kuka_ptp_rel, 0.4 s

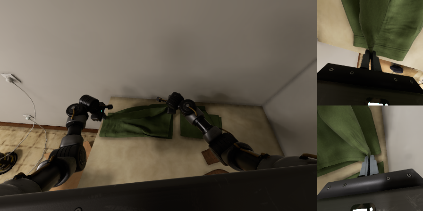R joints 25 7 -32 77 -18 -72 -31, 608 -127 901, 43 0 -90, 89 -16 43, 3. L joints 27 8 7 62 -41 -79 -68, 590 316 865, 15 -3 -99, -98 16 -15, 6. Torso joints 944. Base. Head -5 55. Camera 123 -6 1629, 57 -5 -82, -9 -100 0

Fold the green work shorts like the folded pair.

R: PTP_REL {A1 5.87, A2 -2.81, A3 -0.22, A4 -15.43, A5 0.38, A6 4.54, A7 -1.86}
R: GRIP(0.0)
L: PTP_REL {A1 3.85, A2 0.28, A3 -4.29, A4 -8.33, A5 3.78, A6 2.25, A7 -0.83}
L: GRIP(7.6)
